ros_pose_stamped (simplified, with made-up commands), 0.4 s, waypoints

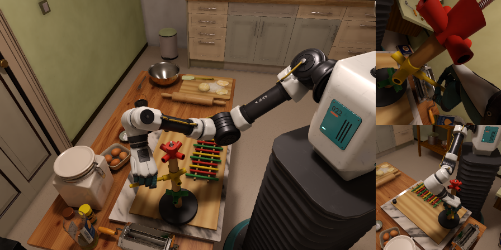R 548 -206 1007, 17 9 -98, -6 99 8, 1, tips 18 35 106, 18 56 108, 7 45 63, -10 43 56, -21 42 51. Base. Camera 573 282 1712, -24 -69 -69, -93 36 -3
pose: {position: {x: 0.5476, y: -0.2056, z: 1.0070}, orientation: {x: -0.027, y: 0.995, z: 0.042, w: 0.086}}
gripper: {position: 0.0006}
thumb: {thumb_x: 0.0177, thumb_y: 0.0352, thumb_z: 0.1060}
index: {index_x: 0.0185, index_y: 0.0564, index_z: 0.1080}
middle: {middle_x: 0.0066, middle_y: 0.0453, middle_z: 0.0626}
ring: {ring_x: -0.0097, ring_y: 0.0434, ring_z: 0.0560}
little: {little_x: -0.0215, little_y: 0.0418, little_z: 0.0506}
base: {forward: 0.0000, left: 0.0000, turn_left: 0.000}

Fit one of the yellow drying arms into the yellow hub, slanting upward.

pose: {position: {x: 0.5399, y: -0.2053, z: 1.0043}, orientation: {x: -0.034, y: 0.986, z: 0.142, w: 0.081}}
gripper: {position: 0.0000}
thumb: {thumb_x: 0.0195, thumb_y: 0.0521, thumb_z: 0.0960}
index: {index_x: 0.0225, index_y: 0.0404, index_z: 0.0970}
middle: {middle_x: 0.0066, middle_y: 0.0454, middle_z: 0.0629}
ring: {ring_x: -0.0098, ring_y: 0.0436, ring_z: 0.0558}
little: {little_x: -0.0211, little_y: 0.0410, little_z: 0.0511}
base: {forward: 0.0000, left: -0.0002, turn_left: 0.000}
